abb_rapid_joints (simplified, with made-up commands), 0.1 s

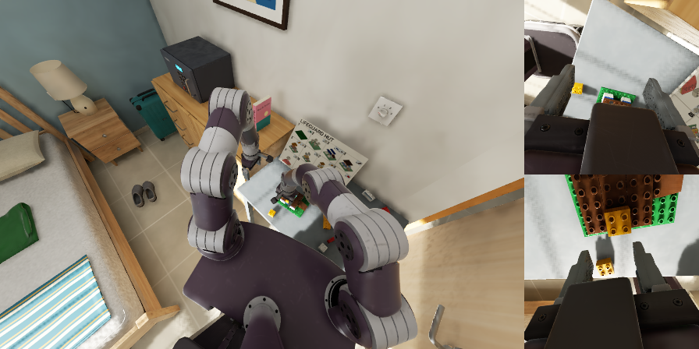R joints -40 49 53 49 -1 29 51, 390 86 89, 0 -1 -100, -19 -98 1, 56. L joints 15 28 39 90 0 22 70, 421 285 204, 1 0 -100, 100 -9 1, 94. Torso joints 812. Base. Camera 5 31 933, 48 23 -85, 43 -90 0
T_ROB_R: MoveAbsJ [-39.9,48.7,53.2,49.1,-0.6,29.1,51.4], v10, fine, tool0;
T_ROB_R: g_MoveTo 55.5;
T_ROB_L: MoveAbsJ [14.8,27.9,39.2,90.4,-0.2,21.8,70.4], v10, fine, tool0;
T_ROB_L: g_MoveTo 94.0;
Set_torso [811.6];
Set_base [0.0,0.0,0.0];

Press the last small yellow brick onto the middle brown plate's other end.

T_ROB_R: MoveAbsJ [-46.3,50.6,54.0,49.1,-0.2,27.1,54.9], v300, fine, tool0;
T_ROB_L: MoveAbsJ [14.8,28.0,39.2,90.4,-0.2,21.8,70.4], v10, fine, tool0;
Set_base [-0.1,0.0,0.0];
